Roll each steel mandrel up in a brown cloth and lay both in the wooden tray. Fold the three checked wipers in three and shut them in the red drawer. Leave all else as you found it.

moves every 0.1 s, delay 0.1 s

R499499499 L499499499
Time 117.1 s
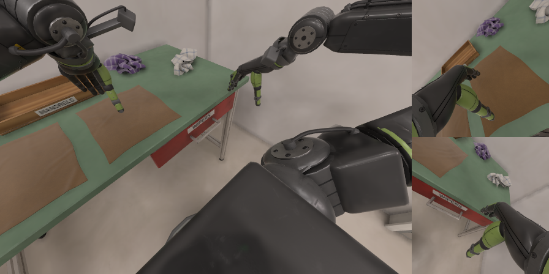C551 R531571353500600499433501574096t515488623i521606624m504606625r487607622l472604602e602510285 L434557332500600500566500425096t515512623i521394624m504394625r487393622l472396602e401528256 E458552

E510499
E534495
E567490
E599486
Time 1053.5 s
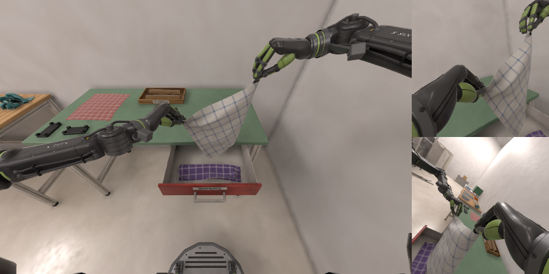C544 R539544361444583506418444507000t513544624i520550625m502549626r488547622l472549610e604521287 L476579353562566542488561422000t513457624i521447626m504450625r488453622l472451609e375560278 E500545

R501514497499500496500 L492494501495494509500
R501513497499500496500 L494494501494493509500
R500513497500500496500 L494494501494493509500e506477508
R499514497500500496500 L494494501494494509500e507478508
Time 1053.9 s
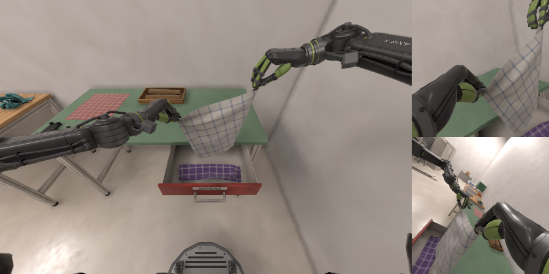C544 R539550360449586505415448508000t513544624i520550625m502549626r488547622l472549610e605523287 L472577354550575543487556418000t513457624i521447626m504450625r488453622l472451609e376552279 E500545

R499513496500500496500 L494494501494493508500
R499512496500500496500 L495495501494493508500
R500513497500500497500 L494495501495494508500
R499512497500500497500 L495494501495494508500
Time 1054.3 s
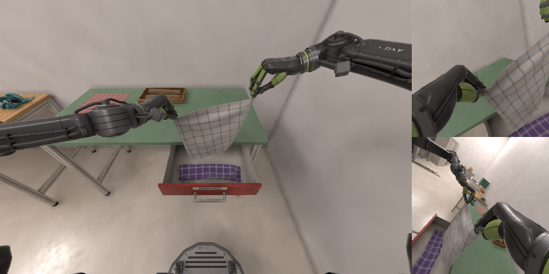C544 R539556359454589504412454508000t513544624i520550626m502549626r488547622l472549610e605523287 L469576355535584540489546412000t513456624i521447626m504450625r488453622l472451609e379544282 E500545

R499512497500500496500 L496494501495494508500
R499512497500500496500e501505502 L496494501495495508500
R498512497500500497500e502508503 L496495501495494507500
R498511497500500497500 L497495502495494507500
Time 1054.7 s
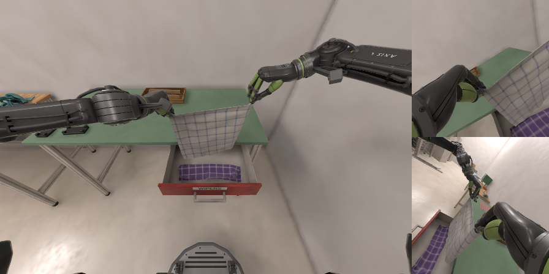C544 R539563358459591504409459508000t513545623i520551626m502549626r488547622l472549610e606525287 L466574356520591535492537408000t513456624i521447626m504450625r488453622l472451609e383538286 E500545

R498510498500500497500 L497495502496495507500
R498509498500500498500 L497495501496496506500
R498509497500500498500 L497495500496495505500
R498509497500500497500 L497496500497495505500
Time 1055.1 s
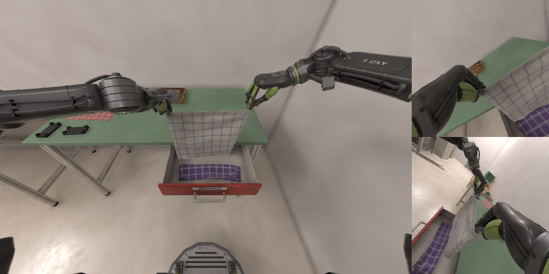C544 R539568358462593504408462508000t513545623i520551626m502549626r488547622l472549610e606526288 L465573357509595531495531405000t514456624i521447626m504450625r488453622l472451609e387533289 E500545

R498508497 L497496501497496505500
R499504498500500499500
hold
L499499498500500501500
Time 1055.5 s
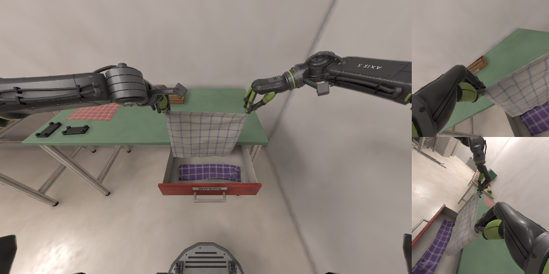C544 R538572357465594504407465508000t513545623i520551626m502549626r488547622l472549610e606527288 L463572357501597526499526403000t514455624i521447627m504450625r488453622l472451609e390530291 E500545

hold
L500499499
hold
hold
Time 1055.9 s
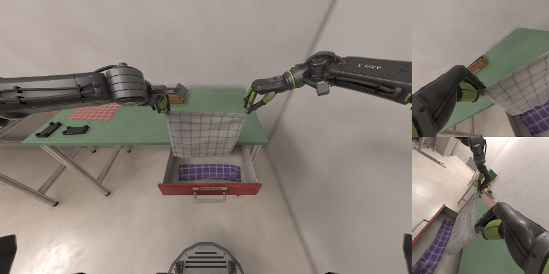C544 R538572357465594504407465508000t513545623i520551626m502549626r488547622l472549610e606527288 L463572357500597526499526403000t514455624i521447627m504450625r488453622l472451609e391530291 E500545

L499499499
hold
hold
hold
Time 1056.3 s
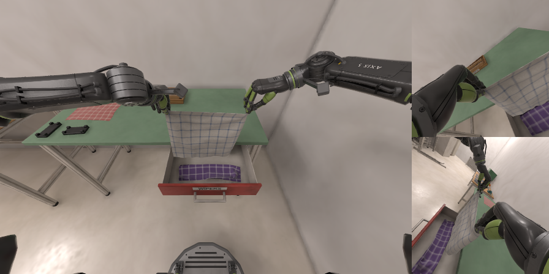C544 R538572357465594504407465508000t513545623i520551626m502549626r488547622l472549610e606527288 L463572357500597526499526403000t514455624i521447627m504450625r488453622l472451609e391530291 E500545

hold
hold
hold
hold
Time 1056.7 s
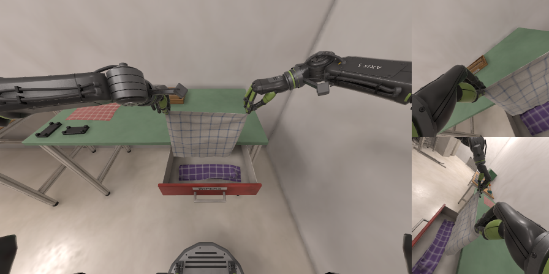C544 R538572357465594504407465508000t513545623i520551626m502549626r488547622l472549610e606527288 L463572357500597526499526403000t514455624i521447627m504450625r488453622l472451609e391530291 E500545

hold
hold
hold
hold
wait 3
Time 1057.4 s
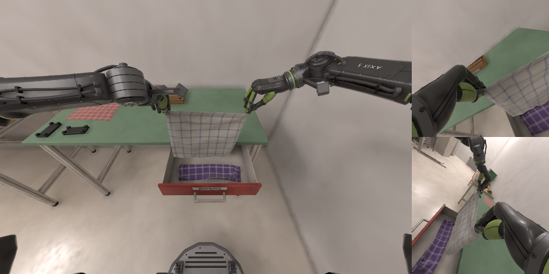C544 R538572357465594504407465508000t513545623i520551626m502549626r488547622l472549610e606527288 L463572357500597526499526403000t514455624i521447627m504450625r488453622l472451609e391530291 E500545

hold
hold
hold
R500499498500503502500
R500499498501506504500
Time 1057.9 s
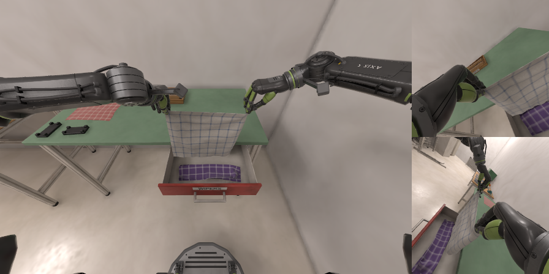C544 R538572357465594504407465509000t513545623i520551626m502549626r488547622l472549610e606527288 L463572357500597526499526403000t514455624i521447627m504450625r488453622l472451609e391530291 E500545

R500499498502507505500
R500499498502507506500
R500499498502507507500
R500499498502508507500
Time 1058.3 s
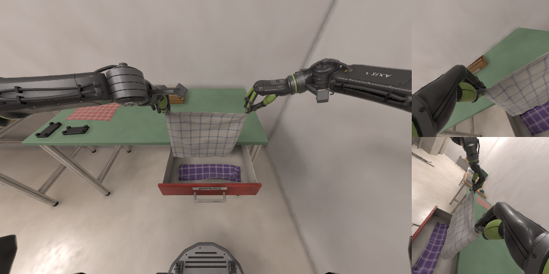C544 R538572357458590510411457517000t513545623i520551626m503549626r488547622l472549610e610529284 L463572357500597526499526403000t514455624i521447627m504450625r488453622l472451609e391530292 E500545

R500499498502508507500
R500500497503508507500
R499500497503509508500
R500499497502509508500
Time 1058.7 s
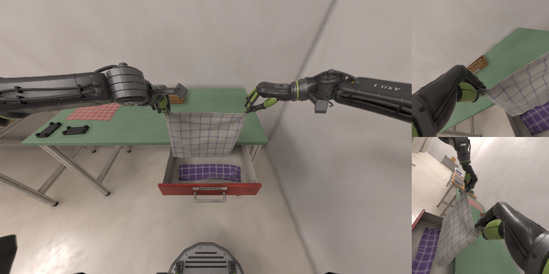C544 R537572357450585519419447526000t513545623i520551626m503549626r488547622l472549610e615533279 L463572357500597526499526403000t514455624i521447627m504450625r488453622l472451609e391530291 E500545

R500499498502509508500
R500500498503510508500
R500500498503510508500
R499500498503511507500
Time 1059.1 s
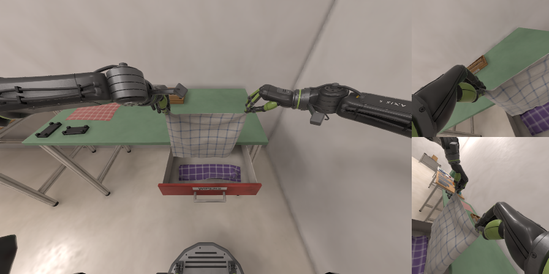C544 R537572357444577530431437535000t513545623i520551626m503549626r488547622l472549610e620538274 L463572357500597526499526403000t514455624i521447627m504450625r488453622l472451609e391530292 E500545

R499499497501512504500
R499499497500514501500
R498498497500515500500
R498499497500514500500
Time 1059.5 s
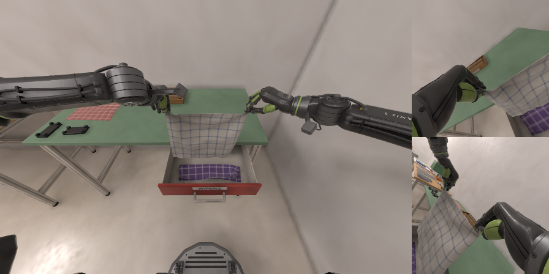C544 R537572357447574542442433546000t513545623i520551626m503549626r488547622l472549610e623542269 L463572357500597526499526403000t514455624i521447627m504450625r488453622l472451609e391530292 E500545

R498499498500514500500
R498499498500515500500
R498499498500516500500
R498499498500516500500
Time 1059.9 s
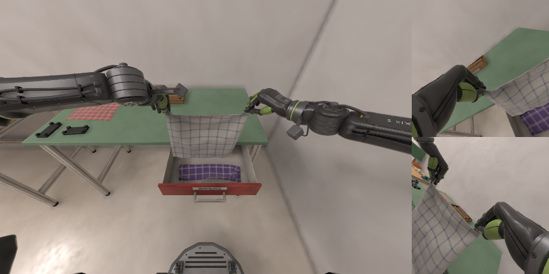C544 R537572357457574552454433558000t513545623i520551626m503549626r488547622l472549610e624539267 L463572358500597526499526403000t514455624i521447626m504450625r488453622l472451609e391530292 E500545

R498499498500515500500
R499499498500515500500
R499499498500516500500
R498499498500516500500
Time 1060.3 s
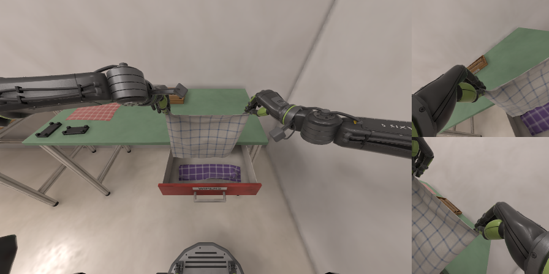C544 R537572357469574560467433566000t513545623i520551626m503549626r488547622l472549610e622537269 L463572358500597526499526403000t514455624i521447626m504450625r488453622l472451609e391530292 E500545

R498499498500516499500
R498499499500516499500
R498498499498516501500
R498498499497516502500e481486521
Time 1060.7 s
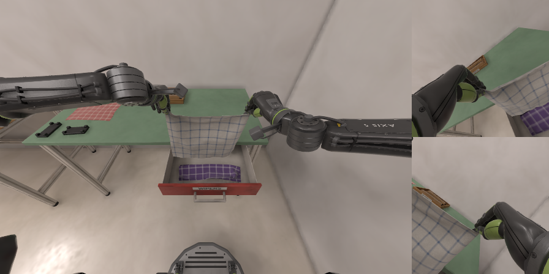C544 R537572357484574565483433572000t513546623i520551626m503549626r488547622l472549610e618534277 L463572358500597526499526403000t514455624i521447627m504450625r488453622l472451609e391530292 E500545

R499499499495515502500
R499498499494515503500
R499498500494515504500
R499498500494514503500
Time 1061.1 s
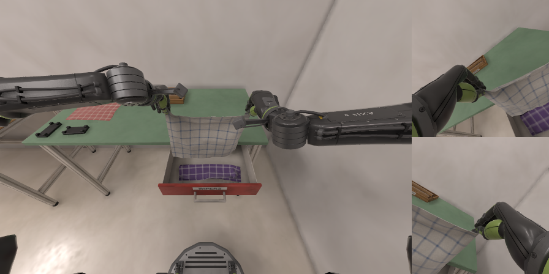C544 R537572357497579561506439579000t513546623i520551626m502549626r488547622l472549610e610529285 L463572357500597526499526403000t514455624i521447627m504450625r488453622l472451609e391530292 E500545

R499498500494514503500
R499498499494515503500e479488514
R499499499494514503500
R499498500495514503500
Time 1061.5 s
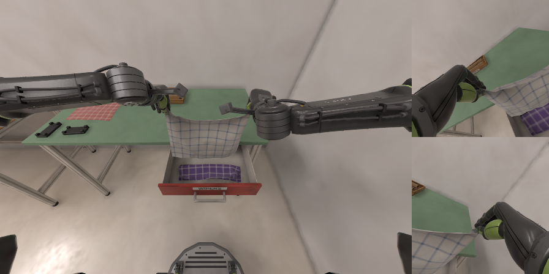C544 R537572357504584555524446581000t513546623i520551626m502549626r488547622l472549610e602525291 L463572357500597526499526403000t514455624i521447626m504450625r488453622l472451609e391530292 E500545

R499498500494514503500
R499498500494514503500
R500499499494513503500
R500499499495513503500
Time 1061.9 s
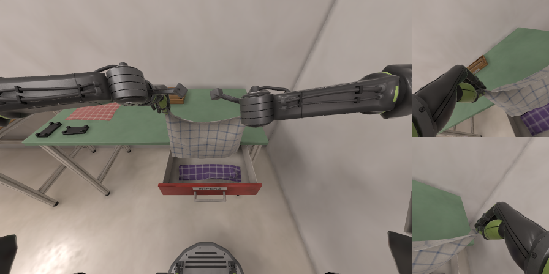C544 R537572357511589545545455577000t513546623i520551626m502549626r488547622l472549610e594523296 L463572357500597526499526403000t514455624i521447626m504450625r488453622l472451609e391530292 E500545

R500498500495513503500
R500498500494513503500e484495507
R500499500494513503500e483490504
R500498500495512503500e483488502
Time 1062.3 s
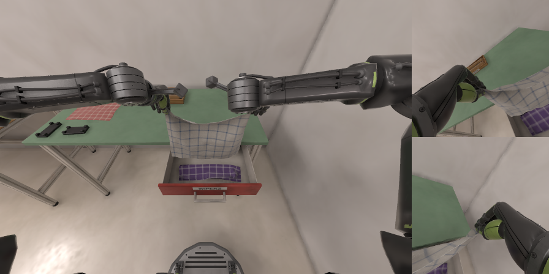C544 R537572357514592536559463571000t514546623i520551626m502549626r488547622l472549610e588522299 L463572357500597526499526403000t514455624i521447626m504450625r488453622l472451609e391530292 E500545

R500498500495512503500e483487501
R500498500495512503500e483487501
R501499500496511503500e484488500
R501499500496511503500e485489500
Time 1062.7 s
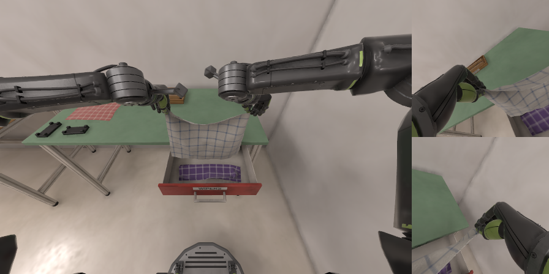C544 R537572357516596524575472560000t514546623i520552626m502549626r488547622l472549610e581516300 L463572357500597526499526403000t514455624i521447626m504450625r488453622l472451609e391530292 E500545

R501498499495511502500
R500498499495510502500e486495502
R500499500496510503500e486493500
R501498500497510503500
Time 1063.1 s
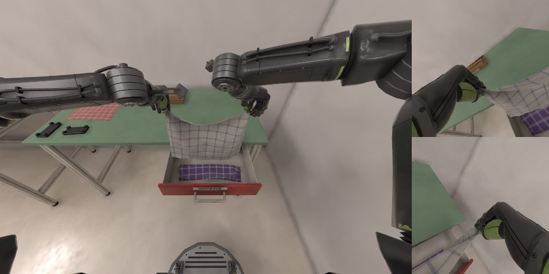C544 R538572357516597516583478551000t514546623i520552626m502549626r488547622l472549610e575513300 L463572357500597526499526403000t514455624i521447627m504450625r488453622l472451609e391530291 E500545

R501499499496509502500
R501500499496508502500
R501499500497508502500e491500502
R501499500497507502500
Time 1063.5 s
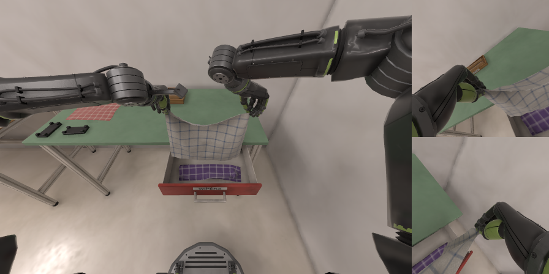C544 R538572357514599509590484540000t514546623i520552626m502549626r488547622l472549610e571513301 L463572357500597526499526403000t514455624i521447626m504450625r488453622l472451609e391530292 E500545

R501498499498505501500
hold
hold
hold
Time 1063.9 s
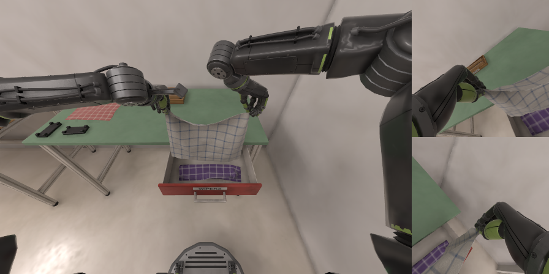C544 R538572357513599505593486533000t514546623i520552626m502549626r488547622l472549610e569512302 L463572357500597526499526403000t514455624i521447626m504450625r488453622l472451609e391530291 E500545

hold
hold
R502500499
hold
hold
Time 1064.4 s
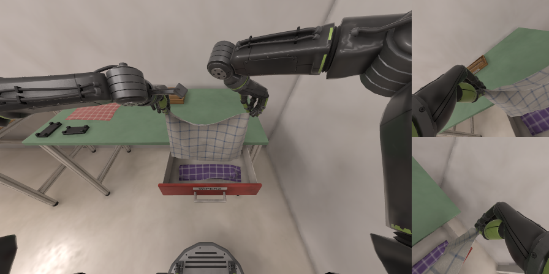C544 R538572357513599505593486533000t514546623i520552626m502549626r488547622l472549610e569512302 L463572357500597526499526403000t514455624i521447626m504450625r488453622l472451609e391530291 E500545

hold
hold
hold
hold
hold
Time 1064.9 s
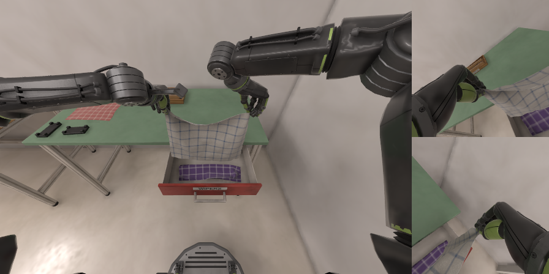C544 R538572357513599505593486533000t514546623i520552626m502549626r488547622l472549610e569512302 L463572357500597526499526403000t514455624i521447626m504450625r488453622l472451609e391530291 E500545

hold
hold
hold
hold
hold
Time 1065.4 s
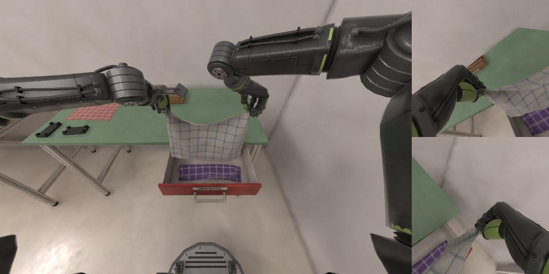C544 R538572357513599505593486533000t514546623i520552626m502549626r488547622l472549610e569512302 L463572357500597526499526403000t514455624i521447626m504450625r488453622l472451609e391530291 E500545

R502503502501500500500 L501504502499500500500
R504508505e499503502 L501509505
R505512508502500500500 L501513508498500500500
R505513509 L501514509498500500500
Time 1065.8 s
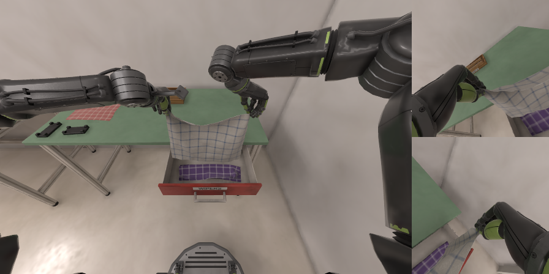C544 R539575359513599506593486533000t514546623i520552626m502549626r488547622l472549610e569513302 L464575359500597525499525403000t514455624i521447627m504450625r488453622l472451609e392531292 E500545

R506514509502500500500 L501516510497500500500e505504506
R506514509503500500500 L501516510
R506514509503500500500 L501515509498500500500
R506513509503500501500 L500515509498500500500
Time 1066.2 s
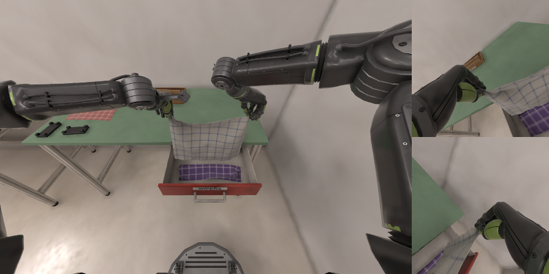C544 R541580363513599509593485533000t514546623i520552626m502549626r488547622l472549610e569516304 L464581363500598521499521402000t514455624i521447627m504450625r488453622l472451609e393533295 E500545

R505512508 L500513509498500500500
R504510506502500500500 L501511507498500500500
R503505503 L501505503
hold
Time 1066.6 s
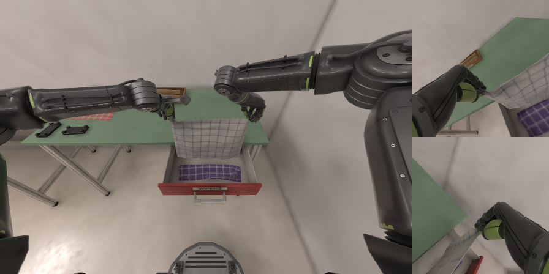C544 R543586367513598512593484533000t514546623i520552626m502549626r488547622l472549610e570520305 L464588367500598517499517402000t514455624i521447627m504450625r488453622l472451609e395536297 E500545

hold
hold
L500499499
R500499499
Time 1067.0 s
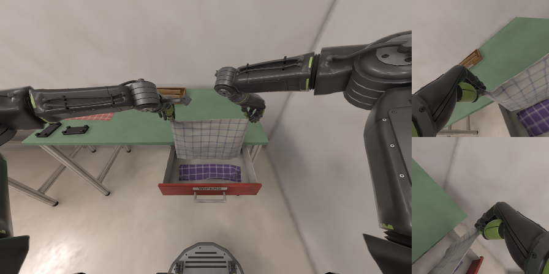C544 R543586367513598512593484533000t514546623i520552626m502549626r488547622l472549610e570520306 L464588367500598518499518402000t514455624i521447627m504450625r488453622l472451609e395536297 E500545

hold
hold
hold
hold
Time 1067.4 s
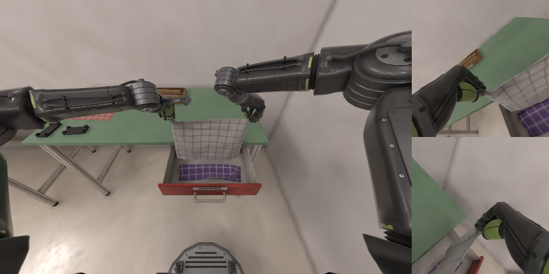C544 R543586367513598512593484532000t514546623i520552626m502549626r488547622l472549610e570520306 L464588367500598518499518402000t514455624i521447627m504450625r488453622l472451609e395537297 E500545

hold
L502498499
hold
hold
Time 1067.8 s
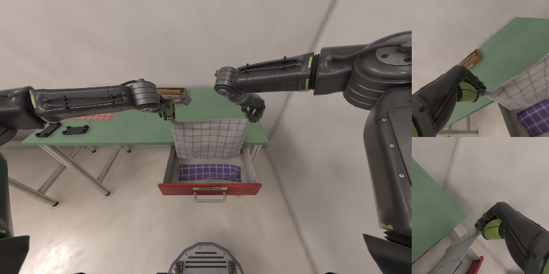C544 R543586367513598512593484533000t514546623i520552626m502549626r488547622l472549610e570520306 L464588367500598518499518402000t514455624i521447627m504450625r488453622l472451609e395536297 E500545

hold
hold
hold
hold
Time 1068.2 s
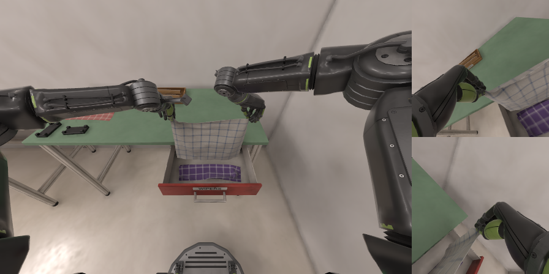C544 R543586367513598512593484533000t514546623i520552626m502549626r488547622l472549610e570520306 L464588367500598518499518402000t514455624i521447627m504450625r488453622l472451609e396536297 E500545

hold
hold
hold
hold
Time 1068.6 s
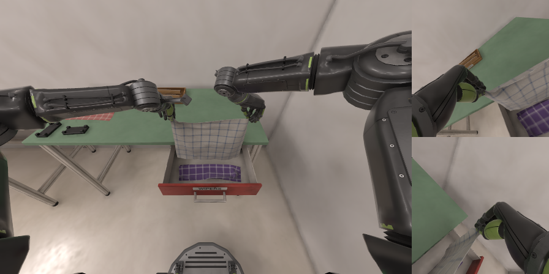C544 R543586367513598512593484533000t514546623i520552626m502549626r488547622l472549610e570520306 L464588367500598518499518402000t514455624i521447627m504450625r488453622l472451609e396536297 E500545

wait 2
R501503499 L500504498
R501508499 L500508498
R501510499 L500511499
R501510499 L500510499
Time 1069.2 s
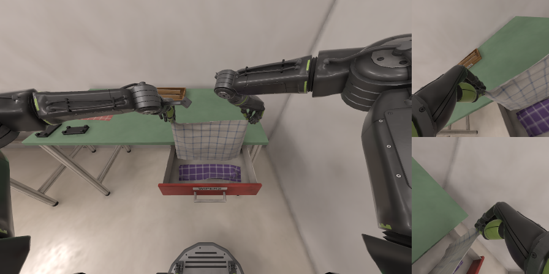C544 R543589367513598512593484533000t514546623i520552626m502549626r488547622l472549610e570521306 L464590367500598518499518402000t514455624i521447627m504450625r488453622l472451609e395537298 E500545

R501510498e497503502 L500510499
R502509498 L500510499
R502508499 L500509499
R501509498 L500508497
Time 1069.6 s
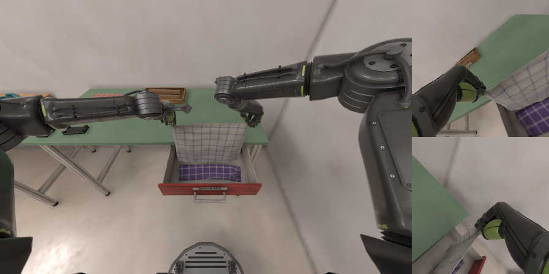C544 R543593367513598512593484533000t514546623i520552626m502549626r488547622l472549610e569523307 L464595367500598518499518402000t514455624i521447627m504450625r488453622l472451609e395540298 E500545

R501507494 L500507494
R501506490 L501506491e498501499
R501505486 L501505486e497501498
R501505484 L501505484e497502498
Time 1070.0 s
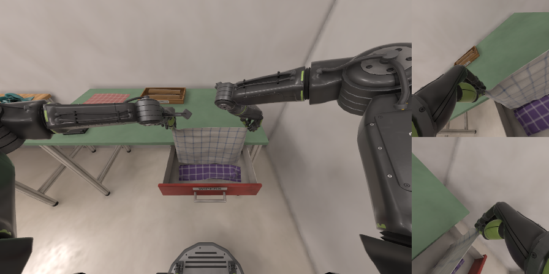C544 R543597364513598512593484533000t514546623i520552626m502549626r488547622l472549610e570524307 L464599365500598518499518402000t514455624i521447627m504450625r488453622l472451609e395542298 E500545

R501505484 L501506483500500501500e497501498
R501506485 L501506485
R500507486 L500506486500500502500
R500507486 L500507486499500503500
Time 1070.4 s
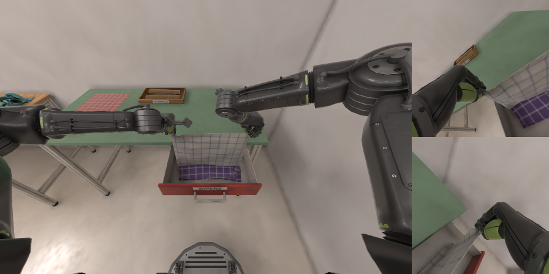C544 R543599359513598513593484533000t514546623i520552626m502549626r488547622l472549610e572524307 L464601359500598518499518402000t514455624i521447627m504450625r488453622l472451609e393542297 E500545

R501508486 L501508486
R501508486499501500500 L502508485500499502500
R501508486 L501508486500499502500
R500508487 L501508487500500502500
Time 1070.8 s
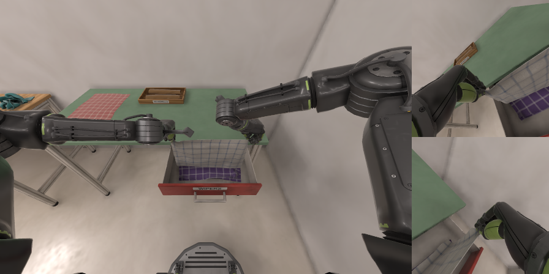C544 R543604353513598512593484532000t514546623i520552626m502549626r488547622l472549610e573525307 L464606353496598518499518402000t514455624i521447627m504450625r488453622l472451609e393544297 E500545

R500509487 L501509487500500502500
R501509487e499502501 L501509488
R501509488 L500509488500500501500
R500509489 L500509488
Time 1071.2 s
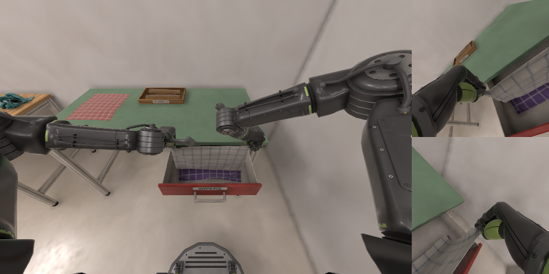C544 R543608348513599512593484532000t514546623i520552626m502549626r488547622l472549610e574527307 L464609348494598518499517402000t514455624i521446627m504450625r488453622l472451609e393546298 E500545

R500509489 L501509488500500501500
R501509489 L501509489e502502502
R501509489 L501508490500500502500
R501509490 L501508491
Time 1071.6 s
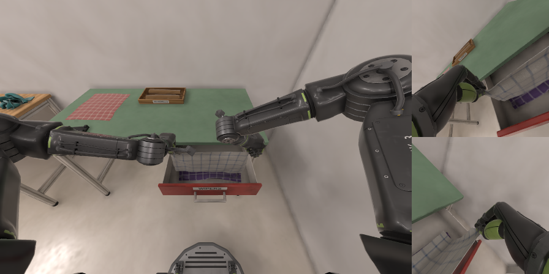C544 R543612343513599512593484532000t514546623i520552626m502549626r488547622l472549610e574528308 L464614343493598518499518402000t514455624i521446627m504450625r488453622l472451609e393548298 E500545

R500508491 L501508491
R500508491 L500509491500500501500
R500508492 L500508491
R501507493 L501507492500499501500
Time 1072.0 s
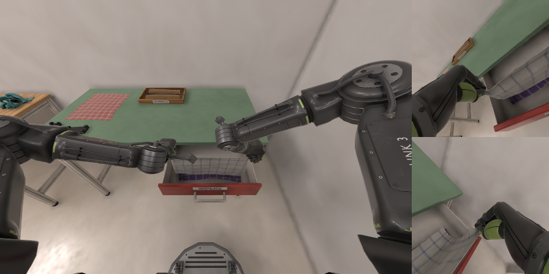C544 R543616340513599512593484532000t514546623i520552626m502549626r488547622l472549610e573531309 L463618340491598518499518402000t514455624i521446627m504450625r488453622l472451609e394550299 E500545

R501507493 L501507493
R501506494 L500506494500500501500
R500503496 L500503496
hold
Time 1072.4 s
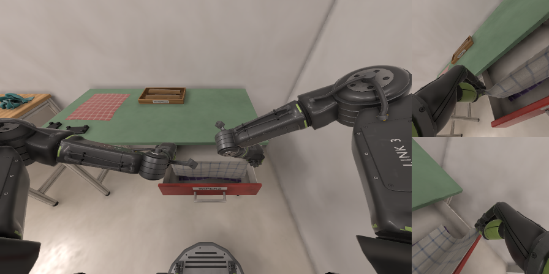C544 R543620337513599511593484532000t514546623i520552626m502549626r488547622l472549610e573533309 L463621337490598518499518402000t514455624i521446627m504450625r488453622l472451609e395553300 E500545

hold
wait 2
R501502502501500500500 L501501502501500500500
R501504505 L500504505
R501505506501500500500 L500506506502500501500
